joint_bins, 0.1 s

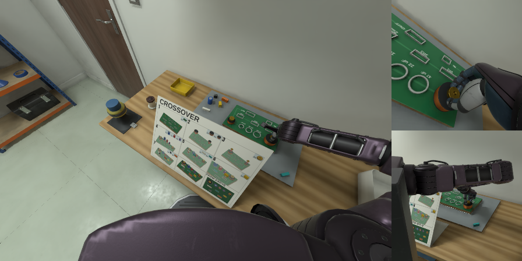R joints 77 76 -110 118 30 -68 107, 422 -365 70, 1 1 -100, 73 -68 0, 19, tips 12 23 104, 20 54 106, 5 55 105, -9 36 47, -19 35 43. Torso joints 696. Base. Camera 120 -3 603, 54 0 -84, 0 -100 0

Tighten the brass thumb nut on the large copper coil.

127 123 131 126 136 116 140 12 128 128 128 128 128 128 128 128 128 128 128 128 128 128 128 128 128 128 128
